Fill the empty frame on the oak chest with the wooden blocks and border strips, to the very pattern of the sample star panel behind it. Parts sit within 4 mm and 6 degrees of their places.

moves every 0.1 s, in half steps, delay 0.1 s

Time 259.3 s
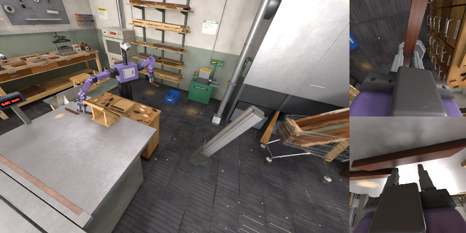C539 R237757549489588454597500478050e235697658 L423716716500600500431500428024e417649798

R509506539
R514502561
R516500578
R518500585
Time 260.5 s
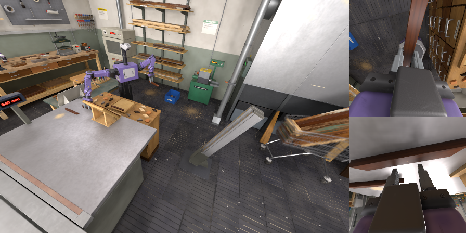C539 R241757569490588454597500478050e219690672 L423716716500600500431500428024e417649798

hold
hold
hold
R500486500
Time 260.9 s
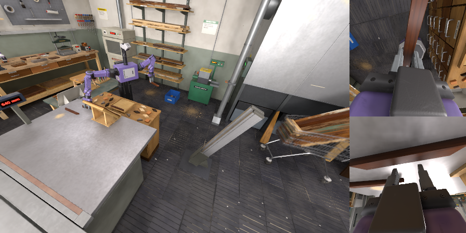C539 R241757569490588454597500478050e220690671 L423716716500600500431500428024e417649798

R500474502500496500500
R508474510506480499500
R518484521513462499500
R526494529517444498500
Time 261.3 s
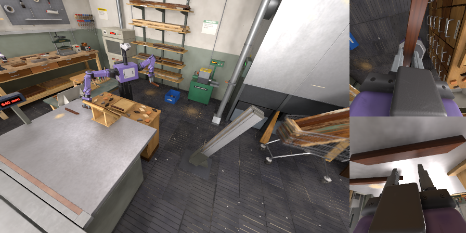C539 R242753570492589455599500483050e219689672 L423716716500600500431500428024e417649798

R529498534521434499487
R528500536522430501500
R528500538522428503500
R526498537521426507500
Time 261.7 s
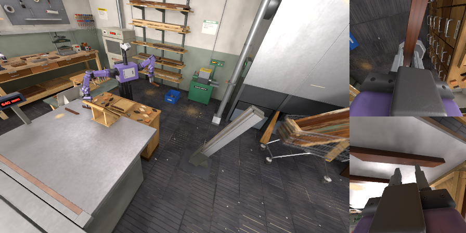C539 R246753576507594466598500521037e218689674 L423716716500600500431500428024e417649798

R525498539520426509500
R523500539522426512500
R523500539519426513500
R521500538519426515500
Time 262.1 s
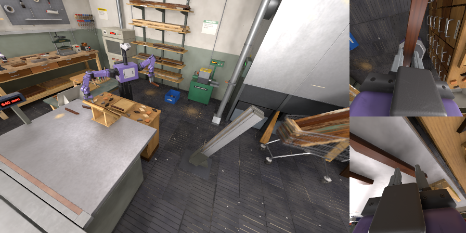C539 R251753582513598482580501560037e219689672 L423716716500600500431500428024e417649798

R520500538517426516500
R520498538514426518500e514494485
R521498532512430519500
R522496512508440518500
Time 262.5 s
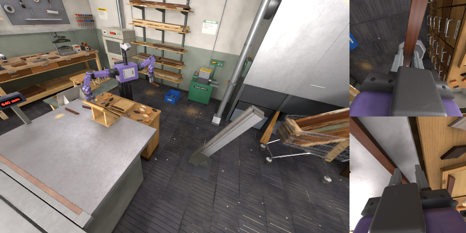C539 R254753588507600496547500588037e221690669 L423716716500600500431500428024e417649798

R520496484505452514500
R510494451502470509500
R500496432
R493498435
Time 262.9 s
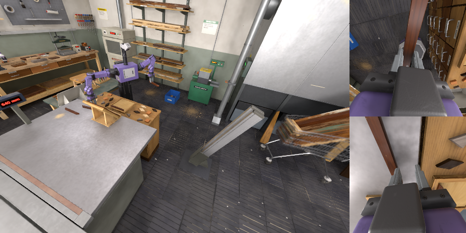C539 R257752585500600500522500597037e226692665 L423716716500600500431500428024e417649798

R494500449500500500500
R496498468
hold
hold
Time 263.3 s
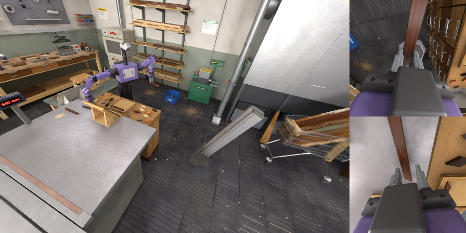C539 R256752577500600500522500598037e234696658 L423716715500600500431500428024e417649798

hold
hold
R499508498
R497518495500502500500
R498528493
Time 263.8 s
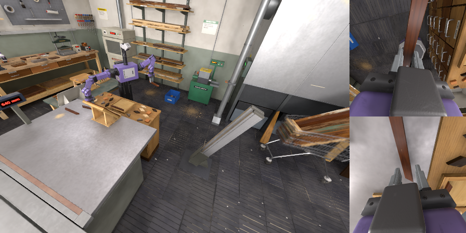C539 R256752576500600500522500598037e234697658 L423716716500600500431500428024e417649798

R497532495
R499530498
R498528500
R500520500
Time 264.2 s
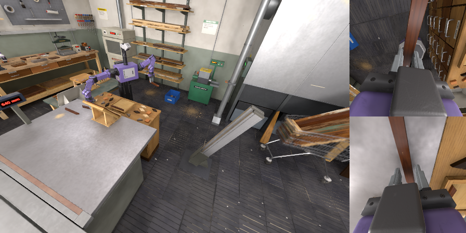C539 R255758575500600500523500597037e235698657 L423716716500600500431500428024e417649798

R500514500
hold
hold
hold
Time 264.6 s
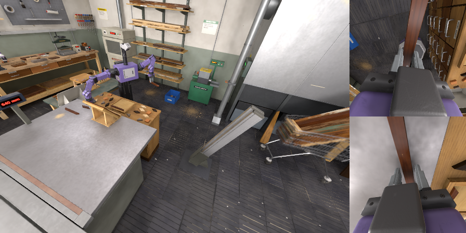C539 R255760575500600500523500597037e236698657 L423716716500600500431500428024e417649798

hold
R500500500500500500478
hold
hold
hold
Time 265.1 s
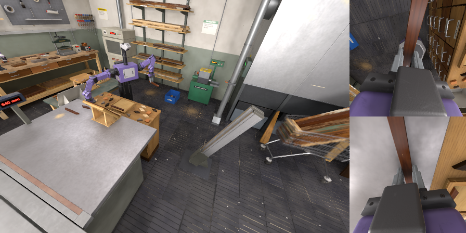C539 R255760575500600500523500597025e236698657 L423716716500600500431500428024e417649798

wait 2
R500484500
R505472505500498500500
R524472529500484500500
R548482557500468500500
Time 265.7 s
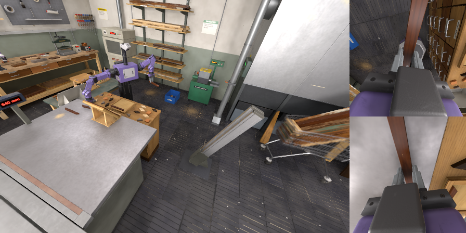C539 R256758576500600500522500598025e235698657 L423716715500600500431501428024e417649798

R570492585500452500500
R584498601502444500500
R591500609502440500500
R593500609502438500500
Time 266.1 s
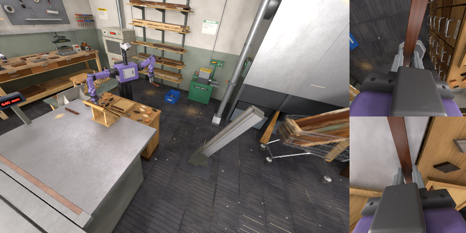C539 R267756589500600499495501600025e228694662 L423716716500600500431500428024e417649798

R593500609502436499500e483480520
R594500610502436499500e488482514
R594500610502436499500
R594500610502438500500
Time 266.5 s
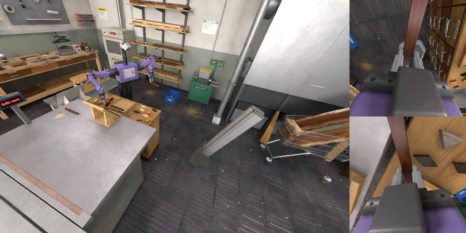C539 R283756607500600500459500591025e224690666 L423716716500600500431501428024e417649798

R593502609502438500500
R593506607500438500500
R589508606500438500500
R587510600500442498500
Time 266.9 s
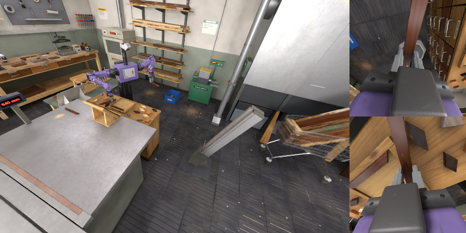C539 R299757626500600499429500571025e225691666 L423716716500600500431500428024e417649798

R575510589502448499500
R564512575502456500500
R548512557500466500500
R535510542500476500500
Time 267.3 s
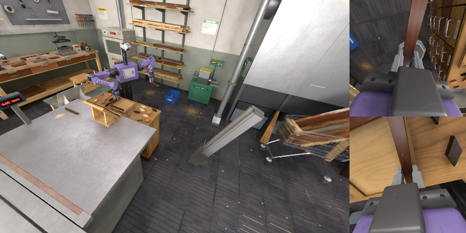C539 R311759640500600500412500547025e229695661 L423716716500600500431500428024e417649798

R521506524500486500500
hold
hold
hold
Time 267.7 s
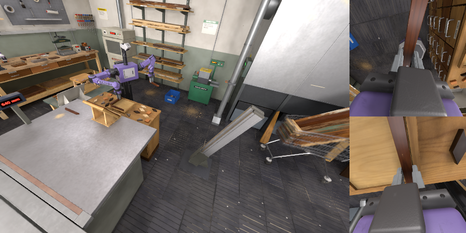C539 R315760645500600500408500539025e232697659 L423716716500600500431500428024e417649798

hold
R498506500
R498512500
R498520501
R498522501
R500524502
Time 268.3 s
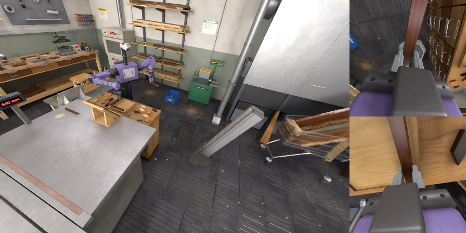C539 R314762644500600500408500539025e232697659 L423716716500600500431500428024e417649798

R500522500
R500520500
R500516500
R500512500
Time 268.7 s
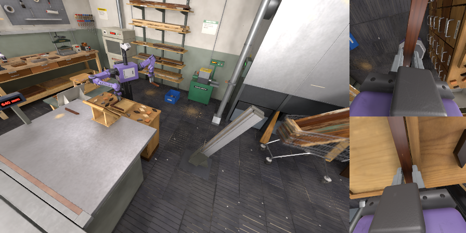C539 R314766645500600500408500539025e233698659 L423716716500600500431500428024e417649798

R500508500
hold
hold
hold
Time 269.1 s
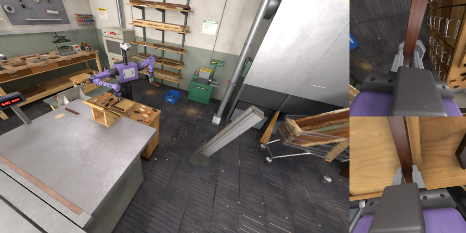C539 R314768644500600500408500539025e233698659 L423716716500600500431500428024e417649798

R500502500500500500510
R500502500500500500506
hold
hold
hold
